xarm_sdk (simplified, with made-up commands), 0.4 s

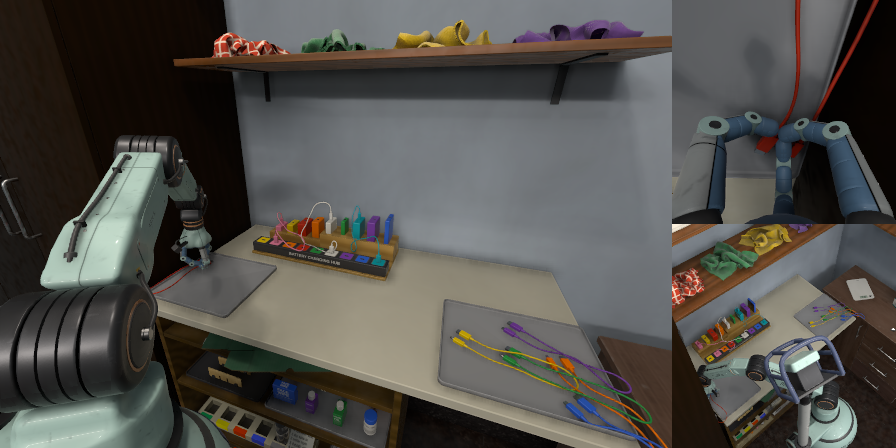R 510 413 6, 0 6 -100, 35 94 6, 5, tips 0 -15 131, 1 2 131, -12 7 131. Base. Camera -144 -360 551, 85 35 -40, 38 -93 0
arm.set_servo_cartesian([510.3, 413.2, 5.6, 176.7, -1.5, 159.7])
arm.set_gripper_position(27)
arm.move_thumb(0.0, -15.2, 131.5)
arm.move_index(0.5, 1.5, 131.2)
arm.move_middle(-12.4, 6.7, 130.6)
base.move(0.0, 0.0, 0.0)

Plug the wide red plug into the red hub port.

arm.set_servo_cartesian([510.3, 413.5, 23.1, 176.7, -1.5, 159.8])
arm.set_gripper_position(9)
arm.move_thumb(0.0, -12.7, 129.8)
arm.move_index(-2.1, -1.2, 128.5)
arm.move_middle(-9.7, 5.5, 129.2)
base.move(0.0, -0.1, 0.0)
